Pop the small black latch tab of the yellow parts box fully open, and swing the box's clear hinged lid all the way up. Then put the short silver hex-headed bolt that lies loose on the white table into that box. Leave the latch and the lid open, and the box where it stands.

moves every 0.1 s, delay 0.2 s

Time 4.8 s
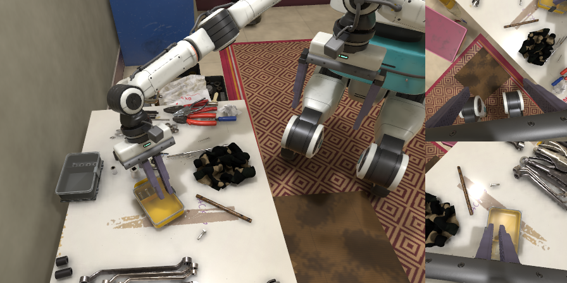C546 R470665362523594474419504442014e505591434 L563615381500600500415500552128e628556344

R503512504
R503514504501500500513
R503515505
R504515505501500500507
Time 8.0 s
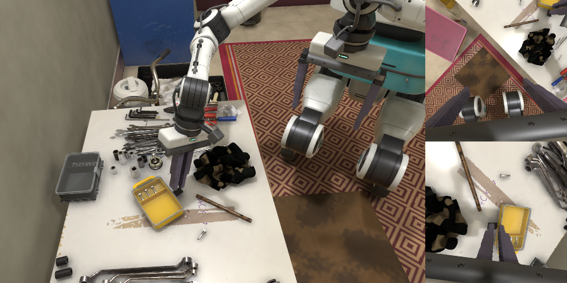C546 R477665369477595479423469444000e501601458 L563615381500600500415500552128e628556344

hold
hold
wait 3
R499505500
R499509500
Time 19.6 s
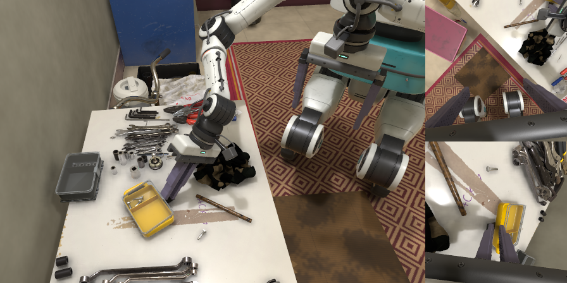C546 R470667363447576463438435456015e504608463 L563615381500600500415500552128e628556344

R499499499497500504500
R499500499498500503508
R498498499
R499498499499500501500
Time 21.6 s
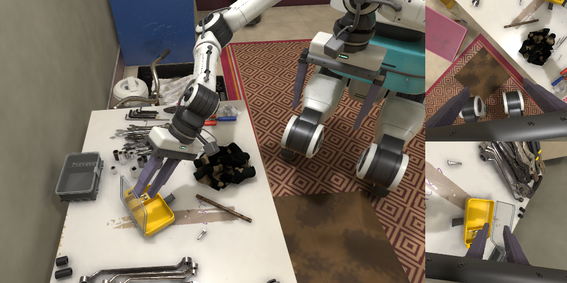C546 R456653353448577463437436455034e502600451 L563615381500600500415500552128e628556344

R489503492503500496500
R492503494503500497500
R495503497502500497500
R497502498501500498500
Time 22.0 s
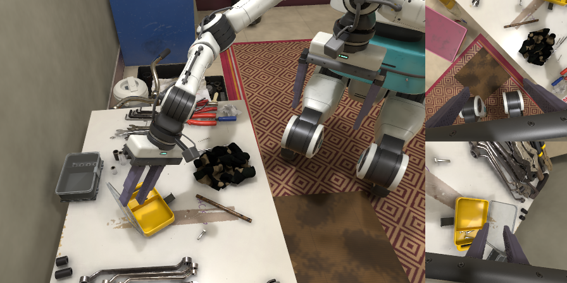C546 R451654349455583468432445452034e504597442 L563615381500600500415500552128e628556344

hold
hold
hold
hold
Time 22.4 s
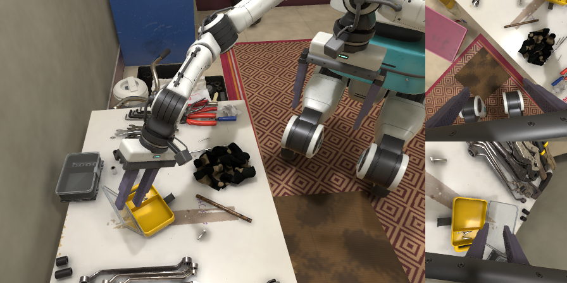C546 R450655348457585469431447451034e504596440 L563615381500600500415500552128e628556344

R504502504501500499466
R509504508503500497500
R514508512506500492500
R519513516509500487500
R520516517511500485500
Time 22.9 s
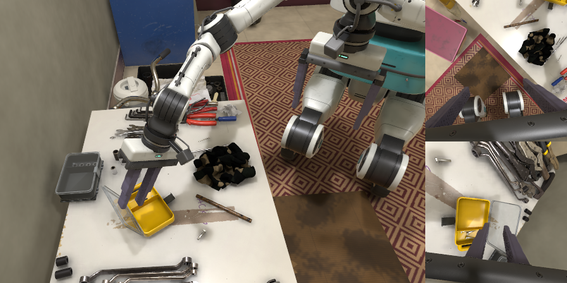C546 R453656351460587472429451449018e504596440 L563615381500600500415500552128e628556344

R519517516510500485500
R516521513508500488500
R513525510506500492500
R510519509
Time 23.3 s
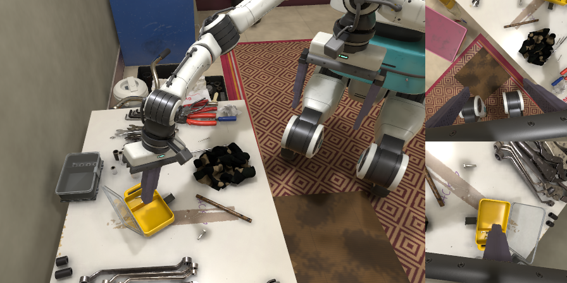C546 R461663358480597485421475444000e506595435 L563615381500600500415500552128e628556344

R509511509
R509505511500500500500e493507519
R511502512
R510500512
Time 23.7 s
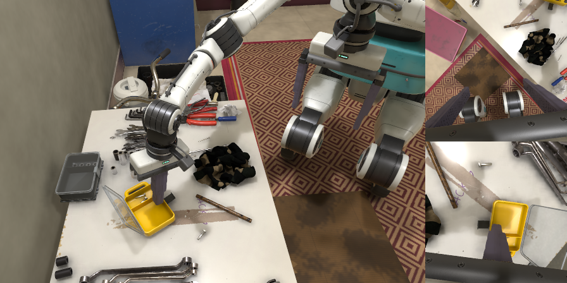C546 R465670361484598489420481443000e506598439 L563615381500600500415500552128e628556344

R509500509
R505500505
hold
hold
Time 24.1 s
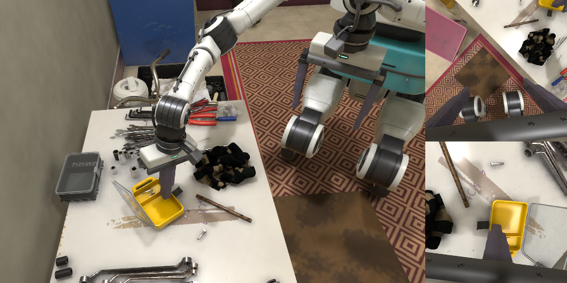C546 R469671366484598489420481443000e504600445 L563615381500600500415500552128e628556344

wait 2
R500495499
R500489499500500500526
R502481496499503499500
R505478493499508499500
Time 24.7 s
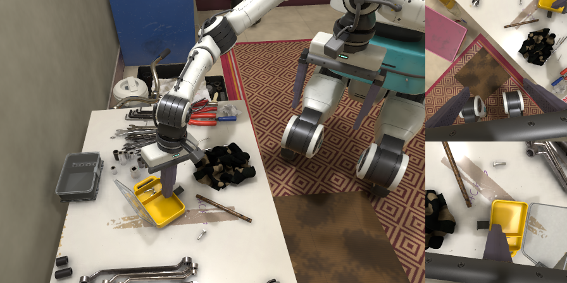C546 R469669366484598489420481443000e504599445 L563615381500600500415500552128e628556344

R509481489499513498500
R513488485498516497500
R515495484498517497500
R514498485498518498500
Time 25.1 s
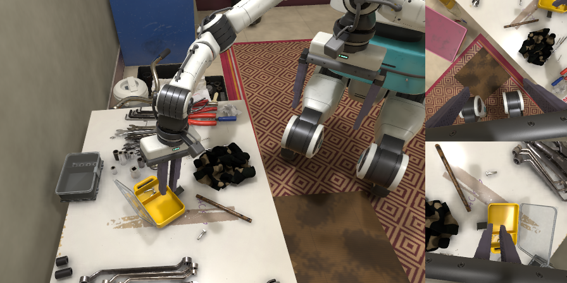C546 R472661362485598489412482455026e504597441 L563615381500600500415500552128e628556344

R512500487498515498500
R509500490498511498500
R508500492498509498500
R509500491499510498500
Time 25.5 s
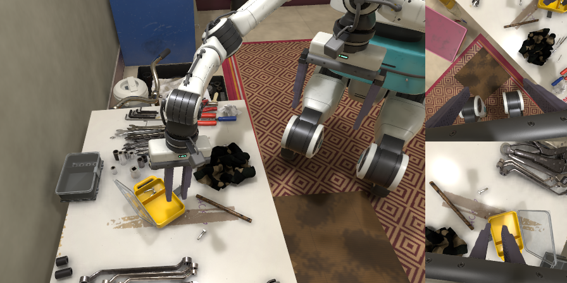C546 R478660356487599490404484478026e508597435 L563615381500600500415500552128e628556344

R511501488499513498500
R513500486498516498500
R512500488498515498500
R509500490498511498500
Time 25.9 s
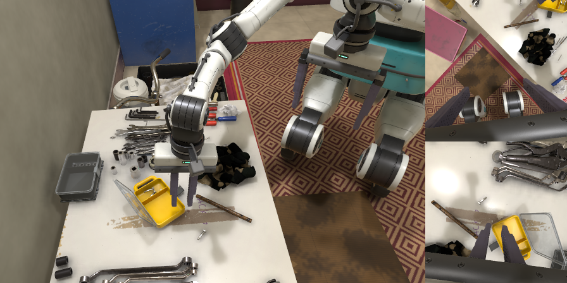C546 R482660352488599490401487496026e511597430 L563615381500600500415500552128e628556344

R507500491498509499500
R508500491498510499500
R511501489498513498500
R512502488498517497500
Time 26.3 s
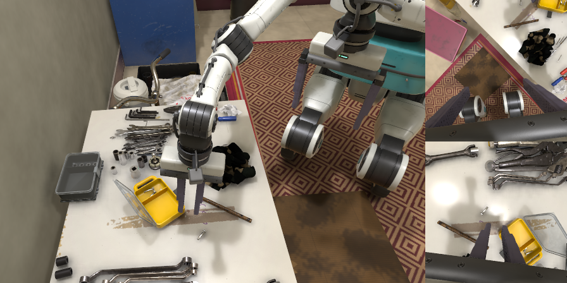C546 R487660347488599489401490514026e514598427 L563615381500600500415500552128e628556344

R511504489498518497500
R509506491497518497500
R507508492497518497500
R507508492498517497500
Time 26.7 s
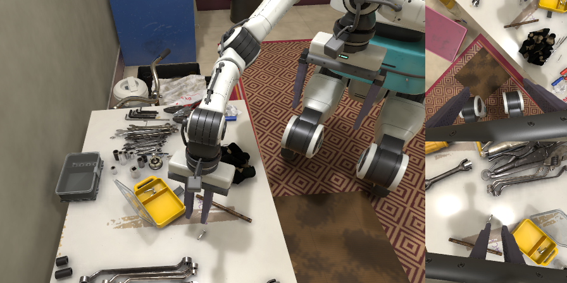C546 R491662342490599489408495538026e518598422 L563615381500600500415500552128e628556344

R505506495498513498500
R503503497499508499500
R501502499499504500500
hold
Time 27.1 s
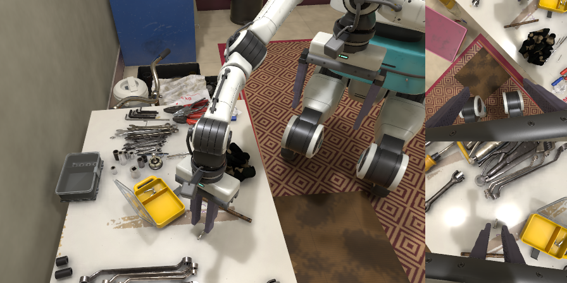C546 R494664340491599488419500558026e521598420 L563615381500600500415500552128e628556344

R500500500500500500500
hold
hold
R498506497499497501500
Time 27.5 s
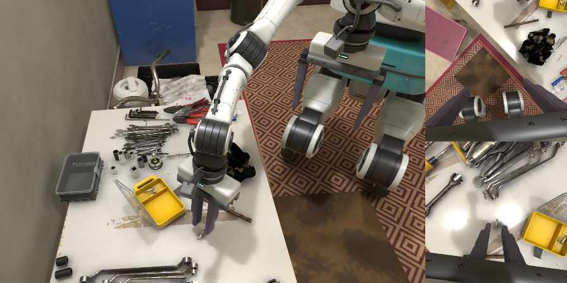C546 R494665339491599487420500560026e521598420 L563615381500600500415500552128e628556344

R497513495498495502500
R497517495497494502500
R496517495497495502500
R497513496498497501500
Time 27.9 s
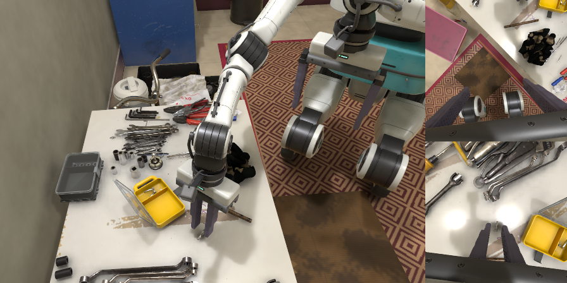C546 R493668338490598485417500556026e522599420 L563615381500600500415500552128e628556344

R499508497
hold
hold
hold
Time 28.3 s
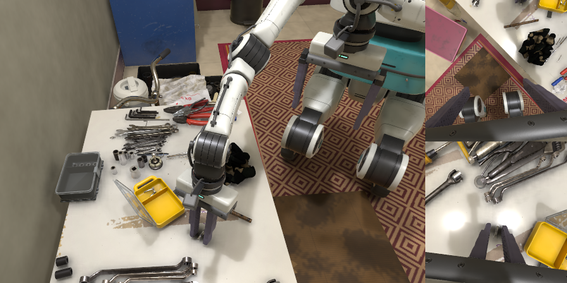C546 R492673336489598482415500552026e523599419 L563615381500600500415500552128e628556344

R500500501500500500474
hold
hold
hold
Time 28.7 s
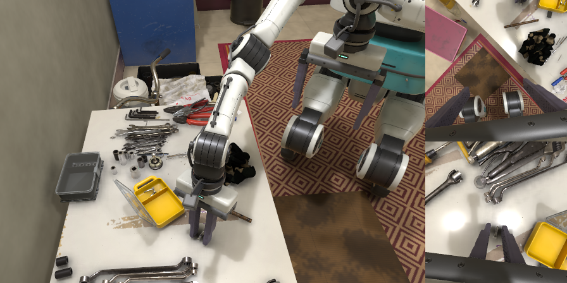C546 R492673337489598482415500552026e523600420 L563615381500600500415500552128e628556344

hold
hold
hold
hold
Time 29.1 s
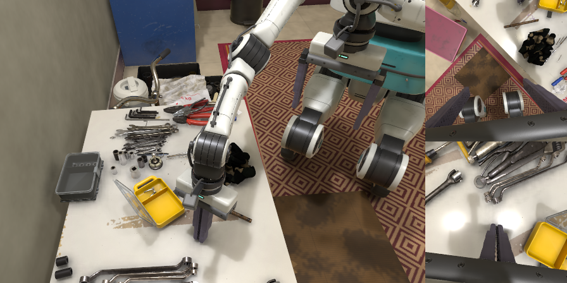C546 R492673337489598482415500552004e523600420 L563615381500600500415500552128e628556344

R499494501
R499487503
R494478507
R488472512e483495513
R476476520e478494518
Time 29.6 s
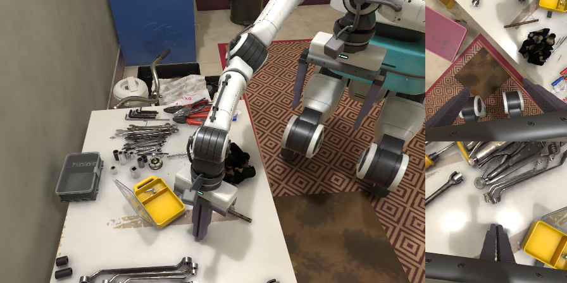C546 R491668338489598482415500552004e520600422 L563615381500600500415500552128e628556344

R466485526
R461496529
R462503529
R471507523
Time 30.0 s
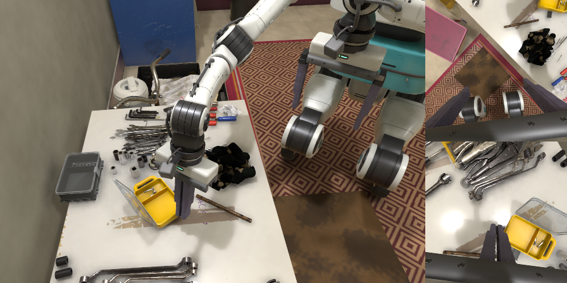C546 R478660348489598482415500552004e511598431 L563615381500600500415500552128e628556344

R482506514
R491504506
R497502502
hold
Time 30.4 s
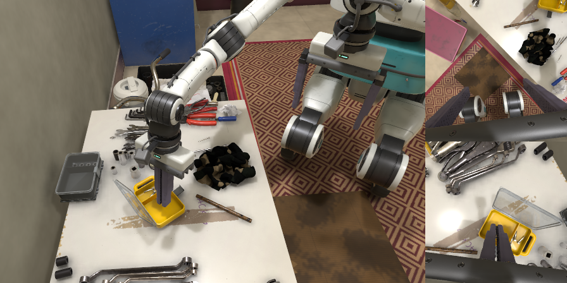C546 R469663355489598482415500552004e508599435 L563615381500600500415500552128e628556344

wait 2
R500500500
R500504500
R500510501
R500516501
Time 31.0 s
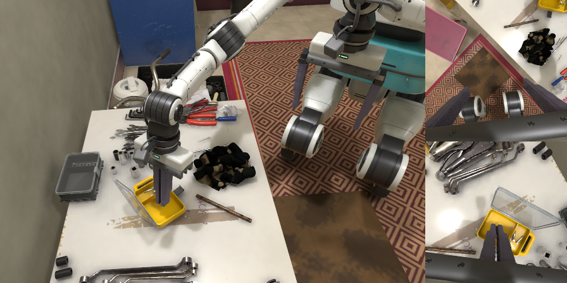C546 R469663355489598482415500552004e509599435 L563615381500600500415500552128e628556344

R499518501
R499516501
R500510500
R500505500
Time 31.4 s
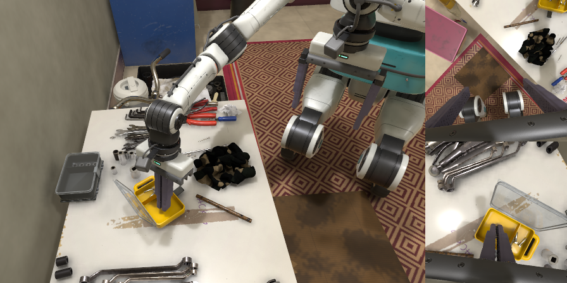C546 R468671356489598482415500552004e510600435 L563615381500600500415500552128e628556344

R500502500
hold
hold
R500500500500500500511
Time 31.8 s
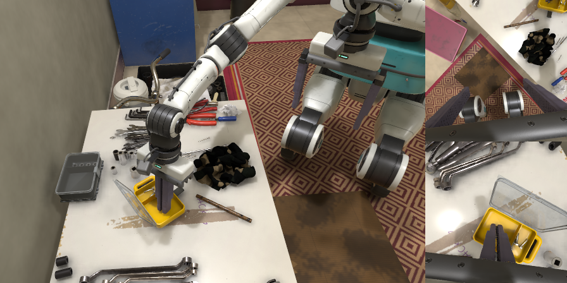C546 R469672356489598482415500552004e510601435 L563615381500600500415500552128e628556344

hold
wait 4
R500499500
R500494500
R501487501
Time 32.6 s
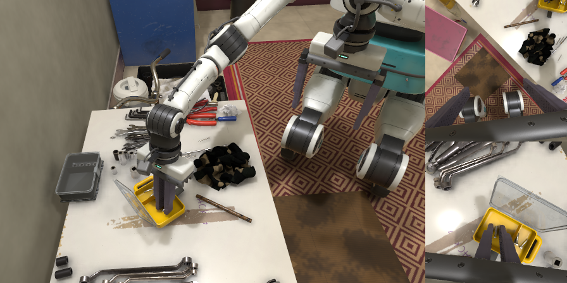C546 R469672356489598482415500552015e510601435 L563615381500600500415500552128e628556344

R502476502
R503468505
R506462507
R509459510500500500540
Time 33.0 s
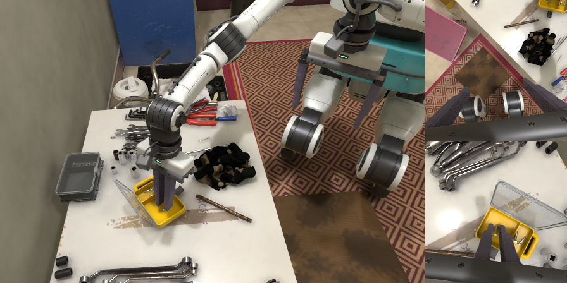C546 R469664357489598482415500552015e508600438 L563615381500600500415500552128e628556344

R512458513500500499540
R512459514501500499540
R510468512501500500540
R507478508501500500540
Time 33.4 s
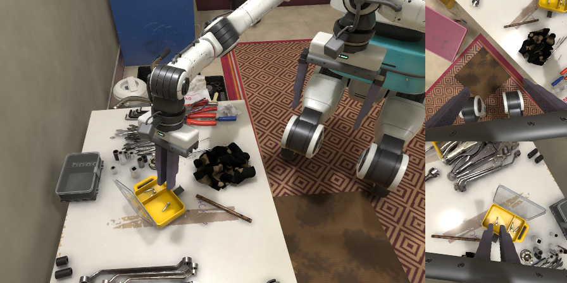C546 R473646361489598482415500552016e504598443 L563615381500600500415500552128e628556344

R504490504500500499540
R501497501500500499540
R500501501501500499540
R500500500500500500522
